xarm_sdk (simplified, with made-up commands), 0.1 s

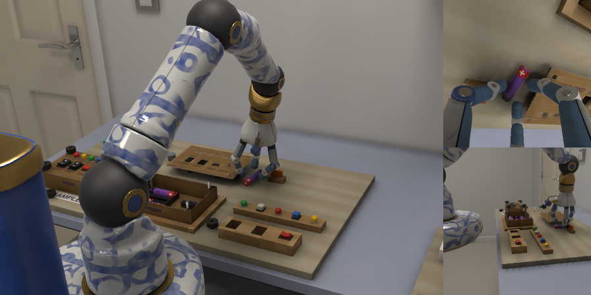R 589 16 47, 4 21 -98, 18 96 21, 35, tips 0 -26 146, 22 13 147, -22 13 146. Base. Camera -603 -592 766, 78 45 -44, 47 -88 -7
arm.set_servo_cartesian([589.5, 16.2, 46.8, 167.9, -0.2, 169.3])
arm.set_gripper_position(210)
arm.move_thumb(0.0, -25.8, 146.4)
arm.move_index(21.9, 12.9, 146.5)
arm.move_middle(-22.1, 12.8, 146.5)
base.move(0.0, 0.0, 0.0)

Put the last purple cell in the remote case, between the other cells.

arm.set_servo_cartesian([588.6, 16.2, 39.5, 167.9, 0.0, 169.2])
arm.set_gripper_position(213)
arm.move_thumb(0.0, -26.5, 146.9)
arm.move_index(21.4, 13.0, 146.6)
arm.move_middle(-21.7, 13.1, 146.4)
base.move(0.1, 0.0, 0.0)
